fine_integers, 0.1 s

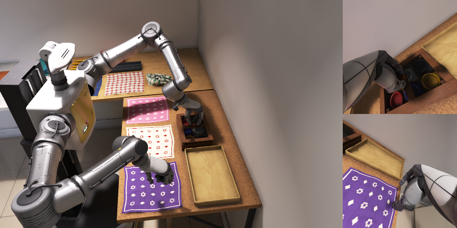R 512 -300 907, 0 0 -100, 100 0 0, 36, tips 13 15 134, 16 87 135, 7 47 80, -11 43 71. L 640 108 866, 0 1 -100, -98 -21 0, 16, tips 16 -33 134, 25 -66 135, 6 -65 135, -11 -60 131. Base. Camera 641 -988 1805, -8 78 -63, 100 8 -4
51200,-29976,90660,-22179,-22209,-64,3611,1267,1466,13417,1593,8664,13540,700,4731,7976,-1062,4345,7097,63983,10848,86620,-24398,19704,114,1562,1577,-3347,13384,2519,-6568,13539,600,-6490,13516,-1088,-6006,13149,0,0,0

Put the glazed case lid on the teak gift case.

51192,-29987,90661,-22185,-22213,-51,3591,1225,1402,13414,1595,8681,13541,701,4732,7985,-1063,4366,7104,63967,10835,86438,-24394,19709,108,109,1647,-4795,12938,2358,-5593,13222,581,-5947,13271,-1092,-6076,13149,0,0,0
